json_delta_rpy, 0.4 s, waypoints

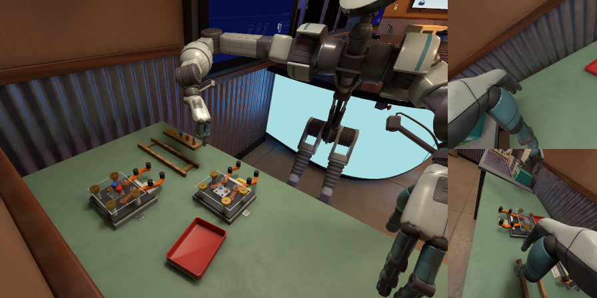R 551 -406 119, 1 2 -100, 62 78 2, 23, tips 21 28 153, 22 88 155, 9 54 93. L 811 219 241, 1 -1 -100, -100 0 -1, 119, tips 21 14 152, 30 -130 154, 6 -130 154. Base. Camera 1167 80 600, -70 -43 -56, -55 84 4

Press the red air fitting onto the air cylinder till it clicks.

{"right": {"position": {"x": -63.8, "y": -137.3, "z": -18.4}, "rotation": {"roll": -0.9, "pitch": 1.0, "yaw": -6.0}, "thumb": {"thumb_x": -0.2, "thumb_y": -0.2, "thumb_z": 0.0}, "index": {"index_x": -0.2, "index_y": 0.1, "index_z": 0.0}, "middle": {"middle_x": -0.1, "middle_y": 0.2, "middle_z": -0.6}}, "left": {"position": {"x": 0.0, "y": 0.1, "z": 0.4}, "rotation": {"roll": 0.1, "pitch": 0.0, "yaw": 0.0}, "index": {"index_x": 0.0, "index_y": 0.1, "index_z": 0.0}, "middle": {"middle_x": 0.0, "middle_y": 0.1, "middle_z": 0.0}}, "base": {"forward": -0.2, "left": -0.1, "turn_left": 0.0}}
